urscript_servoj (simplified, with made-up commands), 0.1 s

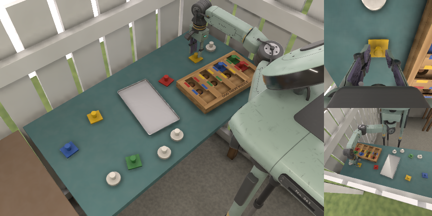R joints 63 103 -86 74 -79 97 -79, 774 -256 48, 0 -1 -100, -100 -2 0, 36. Torso joints 569. Base. Camera -24 569 996, 50 -38 -78, -61 -80 0
servoj([1.0989, 1.7914, -1.5003, 1.2926, -1.3833, 1.6940, -1.3826])
rq_move(178)
set_torso([0.569])
set_base([0.000, 0.000, 0.0000])

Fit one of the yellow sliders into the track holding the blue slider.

servoj([1.1006, 1.7836, -1.5055, 1.2980, -1.3882, 1.6865, -1.3816])
rq_move(216)
